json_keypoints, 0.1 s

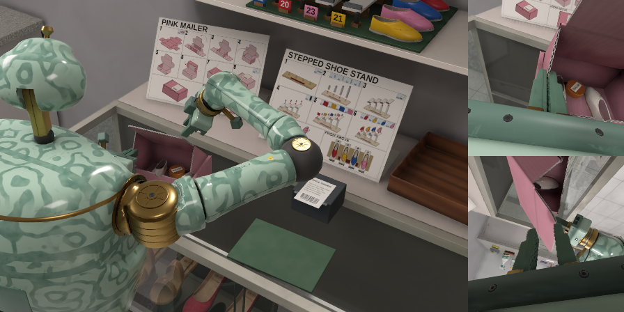R 468 -76 264, 14 58 -80, -90 -27 -35, 23. L 473 111 117, 96 5 -28, 5 -100 -1, 2. Base. Camera -617 -700 1105, 73 33 -60, 42 -91 2
{"right": {"points": [451.0, -145.7, 360.1, 486.8, -70.0, 271.5, 448.3, -81.3, 256.6]}, "left": {"points": [357.6, 104.9, 150.7, 473.2, 100.2, 117.1, 472.1, 121.9, 117.3]}, "base": [0.0, 0.0, 0.000]}

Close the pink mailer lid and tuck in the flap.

{"right": {"points": [478.2, -146.5, 343.2, 492.3, -50.7, 269.2, 449.7, -55.1, 267.8]}, "left": {"points": [358.1, 105.1, 150.2, 473.7, 101.3, 116.7, 472.6, 121.4, 116.8]}, "base": [0.0, -0.1, 0.000]}
